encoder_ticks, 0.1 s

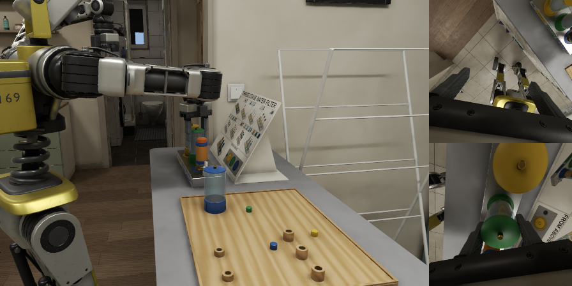R joints 83 19 -86 76 -97 91 -30, 511 -74 129, 0 0 -100, 100 -7 0, 57. L joints 136 50 -101 118 127 -98 68, 320 179 361, 0 0 -100, 0 -100 0, 110. Torso joints 478. Base. Camera -294 -958 414, 69 68 -25, 70 -71 0
2994,2269,1072,2913,947,3079,1712,57,3591,2612,899,3385,3493,932,2819,110,478,0,0,2048

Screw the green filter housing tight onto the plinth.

2987,2266,1084,2909,940,3086,2044,51,3590,2613,899,3385,3493,932,2819,110,478,0,0,2048
